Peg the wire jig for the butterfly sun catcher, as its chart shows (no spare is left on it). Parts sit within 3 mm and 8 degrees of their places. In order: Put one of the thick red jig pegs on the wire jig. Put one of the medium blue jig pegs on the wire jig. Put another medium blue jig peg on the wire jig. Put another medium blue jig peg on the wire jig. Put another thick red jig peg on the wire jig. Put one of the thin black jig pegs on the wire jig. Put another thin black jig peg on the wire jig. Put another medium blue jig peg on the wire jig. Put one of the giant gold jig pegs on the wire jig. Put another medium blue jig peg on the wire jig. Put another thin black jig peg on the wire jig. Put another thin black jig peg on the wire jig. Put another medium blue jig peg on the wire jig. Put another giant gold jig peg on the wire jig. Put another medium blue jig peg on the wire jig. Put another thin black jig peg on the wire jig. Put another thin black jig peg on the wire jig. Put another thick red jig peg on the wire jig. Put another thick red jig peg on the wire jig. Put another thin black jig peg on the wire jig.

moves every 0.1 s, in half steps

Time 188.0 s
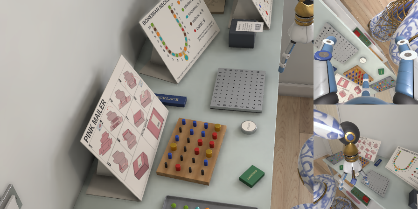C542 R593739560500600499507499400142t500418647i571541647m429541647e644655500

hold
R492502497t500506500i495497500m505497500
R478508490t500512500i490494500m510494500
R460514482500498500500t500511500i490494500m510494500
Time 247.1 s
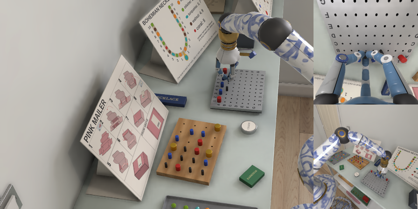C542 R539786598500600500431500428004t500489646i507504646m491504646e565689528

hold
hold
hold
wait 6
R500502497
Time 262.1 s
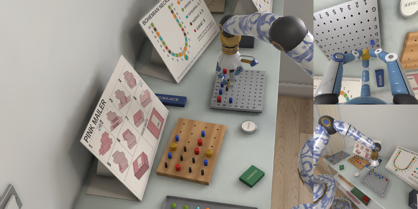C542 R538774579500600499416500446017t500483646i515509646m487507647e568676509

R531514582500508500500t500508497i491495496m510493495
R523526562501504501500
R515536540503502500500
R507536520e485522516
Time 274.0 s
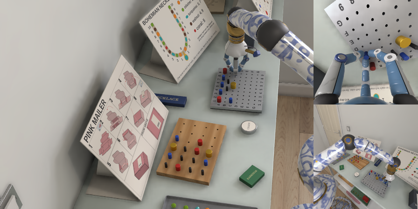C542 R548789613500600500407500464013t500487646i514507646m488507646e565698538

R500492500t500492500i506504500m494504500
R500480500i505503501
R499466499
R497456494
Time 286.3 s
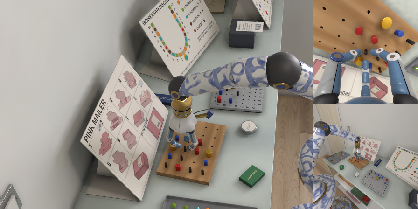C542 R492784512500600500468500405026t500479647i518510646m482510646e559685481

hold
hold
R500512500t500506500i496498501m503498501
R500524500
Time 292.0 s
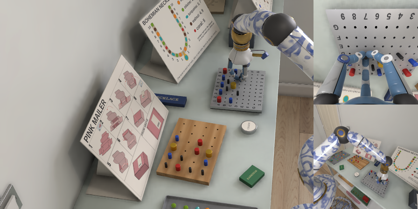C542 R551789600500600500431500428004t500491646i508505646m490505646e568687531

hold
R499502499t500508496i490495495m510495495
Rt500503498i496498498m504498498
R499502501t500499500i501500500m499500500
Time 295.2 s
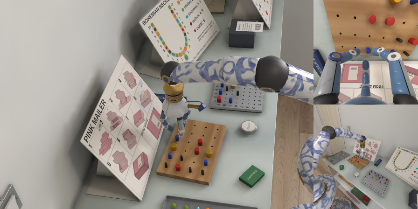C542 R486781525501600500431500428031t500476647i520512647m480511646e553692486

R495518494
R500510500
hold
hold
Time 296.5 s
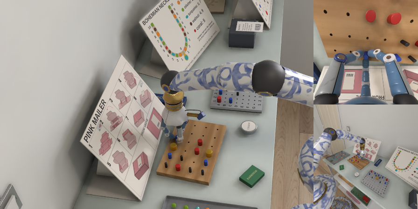C542 R486789525500600500431500428014t500486647i512507647m486508646e551695487

Rt500505500i494497499m504498500
Rt500501500i499499499m502499500
R500496500t500504497i494496496m505497497
R500486500t500508495i489493493m510494494
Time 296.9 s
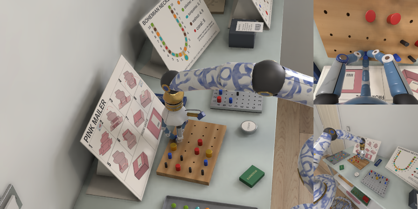C542 R486788525500600500431500428010t500488647i510506647m488507647e551695486

R501474501t500512494i485492491m514492492
R501460501t500507497i490495495m509495495
R505450503
R527452519500504500500e519472497
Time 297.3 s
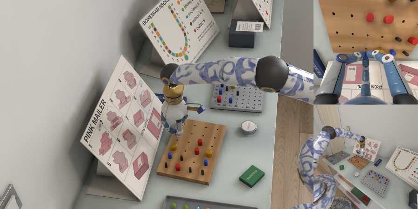C542 R486780525500600500431500428008t500489646i509506647m488507646e554691487

R550460535500508500500
R570476545499512499500t500508496i490494494
R581490551500516497500t500509495i489493493m511494493
R582498556500520497500t500510495i487492492m512493493
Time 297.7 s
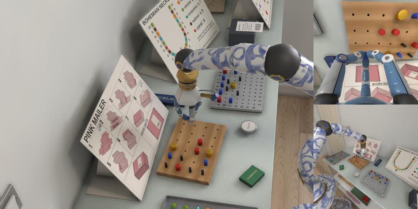C542 R500774535500600500425500434008t500489646i509505646m488507646e561682488

R582500556499522499500m513493493
R585500556500522500500m513493493e523474514
R585500556501522499500
R583500554500522497500
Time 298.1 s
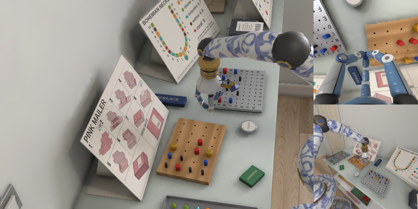C542 R519774547499600500415499448008t500489646i509505646m488507646e567676491

R582500556500520497500
R582502556500518500500t500508496i489493494m511494494
R582502553500516500500t500509495i487493492m512493493e516488524
R577508550500512497500t500508496i489493494m511494494
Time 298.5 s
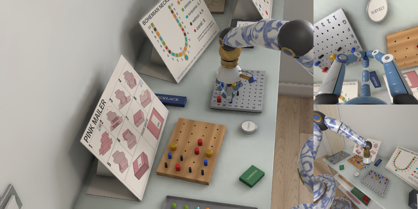C542 R537775559499600500408499460008t500489646i509505646m488507646e571672497

R566516543500508497500t500507497i490494495m509494495
R549526534i491495495m509495495
R533534522
R515534508
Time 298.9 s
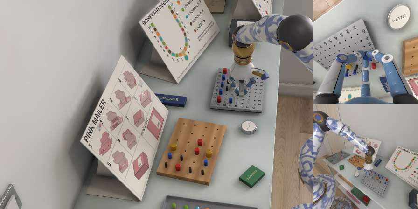C542 R548780567500600499407500464008t500488647i509505647m488507646e571672503

R504528502t500508496i490494494
R501520501t500507496
R500514500i491495495
hold
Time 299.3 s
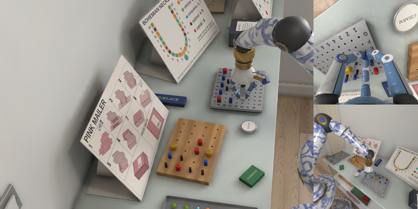C542 R549785567500600499407500464008t500488646i509505647m488507646e570674505

hold
hold
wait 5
R500502497
R500506497
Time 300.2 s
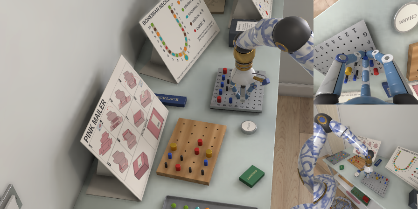C542 R549786567500600500407500464008t500488646i509505647m488507646e570674505

R500508500
R500510500
R500510500
R500510500
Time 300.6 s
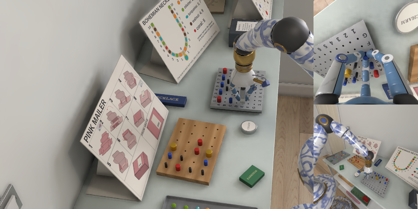C542 R549788567500600500407500464008t500488646i509505647m488507646e569675506

R500510500
R500508500
hold
Rt500508496i490494494m510495495
Rt500509496i488493493m511494494
Rt500511495i487493492m512493493
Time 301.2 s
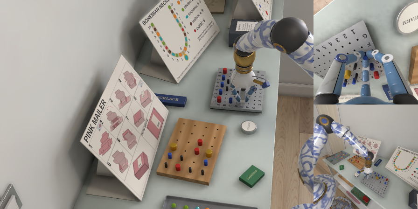C542 R549789567500600500407500464008t500488646i509505646m488506646e568675506

Rt500505498i493496497m506497497
R499500501t500499500i500500501m500500501
Ri501501500m499501500
Rt500498500i501501500m499501500
Rt500498499i502501499m498501499
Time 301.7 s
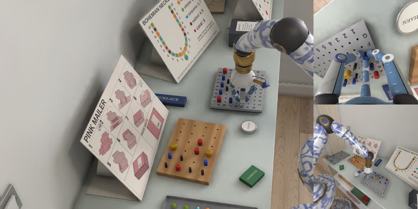C542 R549789567500600500407500464012t500486647i511506647m487507646e568676506

Rt500497500i502501500m497501500
R500496500t500492500i509506499m492504500
R500488500t500488501i512508500m489507501
R499474499m491506501
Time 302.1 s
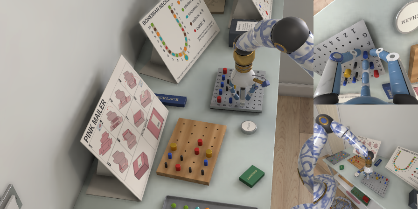C542 R548787567500600500407500464032t500476647i520511646m479512646e569675506

R499458499t500494500e512486481
R485454486500498500500m498501500
R459460467500494500500
R435474451500490500500
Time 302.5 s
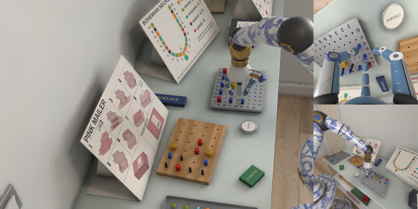C542 R542778562500600500408500461040t500473647i524514647m476514647e572672500

R421488439500486500500
R416498436500482500500
R414500434500480500500e478518466
R414500434500478500500e476520468
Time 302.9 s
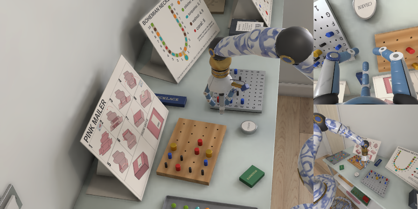C542 R524777548501600500414501448040t500473647i524514647m476514646e568674492

R414500434499476501500e477520472
R416498436499478501500
R414498434499478501500
R414500434500480503500
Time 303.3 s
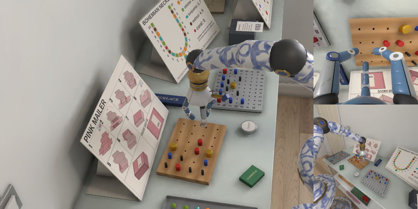C542 R505777533501600500425500434040t500473647i524514647m476514646e563679487

R416500436501482501500
R419502436500486500500
R423506440499492501500e468544483
R435512451500496503500
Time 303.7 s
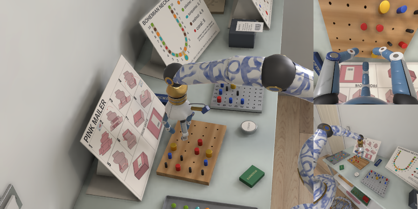C542 R488778519501600500431501428040t500473647i524514647m476514646e556688483

R451522463
R470526479
R488522492
R496514498
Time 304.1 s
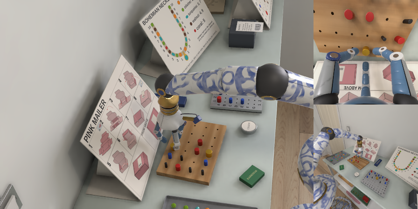C542 R482783515501600500431501428040t500473647i524514647m476514646e552694482

hold
hold
hold
hold
hold
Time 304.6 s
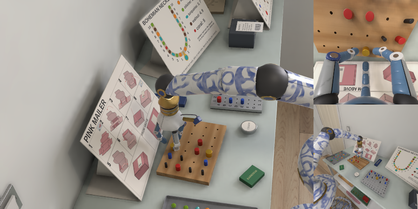C542 R482784515500600500431500428040t500473647i524514647m476514646e552695482

R501512501t500505500i495497500m504498500
R501524501
R500522500t500505500m504498500
R500512500t500505500i495497500m504498500
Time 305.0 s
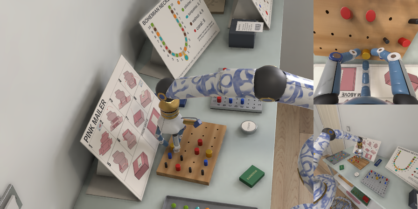C542 R482788515500600500431500428030t500478647i519511647m479512646e551696482

R501506499t500505500i495497500m504498500
Rt500505500i495497500m504498500
R500500500t500505500i495497500m504497500
Rt500505500i495497500m504497500
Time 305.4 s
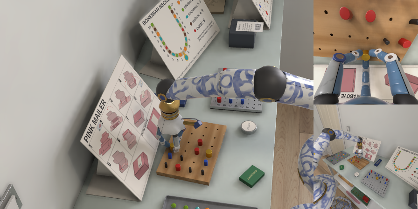C542 R483788515500600500431500428020t500483647i515509647m483510647e551696482

Rt500500499i499499500m504497500
R500498500t500503498i495497497m503498498
R500488500t500507496i490494494m508495495
R500474500t500509496i488494493m509495494
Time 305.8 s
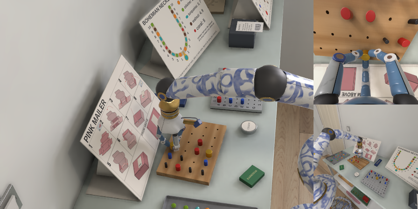C542 R483786515500600500431500428017t500484646i514508647m484508646e552696482

R501458501i490494495
R505448506t500508497m509496496
R525450525500502500500
R547460547500508500500e525464507
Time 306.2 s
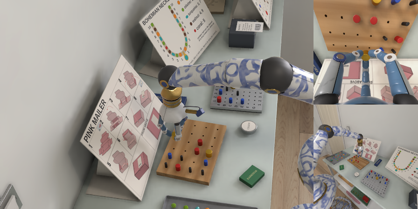C542 R486776519500600500430500429017t500484646i513508647m484509646e555690483

R562476563499512499500e523466511
R568492570499516499500t500508497i489493494m511494495
R572500575500520500500t500509496i487492493m512493494
R574500574500522500500t500510495i486491492m513493493
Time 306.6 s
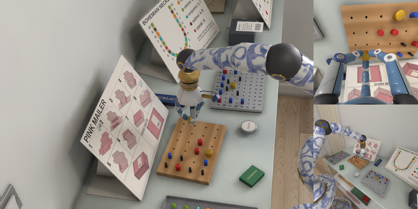C542 R501774535499600500421499439017t500485646i513508647m485509646e560682486

R574498574500522497500
R572500575500524497500
R572500575501524499500t500509496i488492493m512494494e511490525
R574500574501524499500t500507497i490493495m509495496e509492525
